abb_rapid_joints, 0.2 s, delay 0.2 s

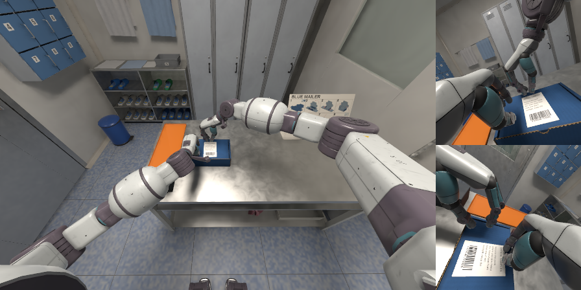R joints 81 26 -88 77 90 -47 -24, 740 53 913, -3 0 -100, 35 94 -1, 5, tips 22 44 154, 30 69 155, 6 70 154. L joints 30 38 -46 120 -11 -67 73, 648 114 931, 44 -13 -89, -89 -19 -41, 24, tips 21 -36 153, 30 -81 155, 5 -80 154. Torso joints 555. Base. Head 0 48. Camera 125 0 1534, 67 0 -74, 0 -100 0
T_ROB_R: MoveAbsJ [80.6,25.7,-87.7,77.4,89.6,-46.5,-23.5], vmax, fine, tool0;
T_ROB_R: g_MoveTo 5.3;
T_ROB_R: Set_thumb [21.6,44.0,153.6];
T_ROB_R: Set_index [30.2,69.4,154.6];
T_ROB_R: Set_middle [5.6,70.1,154.1];
T_ROB_L: MoveAbsJ [30.1,37.6,-45.7,119.8,-10.8,-67.2,73.4], vmax, fine, tool0;
T_ROB_L: g_MoveTo 24.1;
T_ROB_L: Set_thumb [21.4,-35.9,153.5];
T_ROB_L: Set_index [29.5,-80.7,154.8];
T_ROB_L: Set_middle [5.3,-80.1,154.0];
Set_torso [554.8];
Set_base [0.0,0.0,0.0];
Set_head [0.0,47.8];

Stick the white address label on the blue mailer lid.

T_ROB_R: MoveAbsJ [85.6,25.2,-94.6,82.7,72.2,-50.1,3.6], vmax, fine, tool0;
T_ROB_R: g_MoveTo 3.8;
T_ROB_R: Set_thumb [21.4,45.9,153.2];
T_ROB_R: Set_middle [5.6,70.2,154.3];
T_ROB_L: MoveAbsJ [21.6,41.4,-39.9,114.6,-21.9,-43.2,87.8], vmax, fine, tool0;
T_ROB_L: g_MoveTo 24.2;
T_ROB_L: Set_thumb [21.2,-35.4,153.4];
Set_base [0.1,-0.1,0.0];
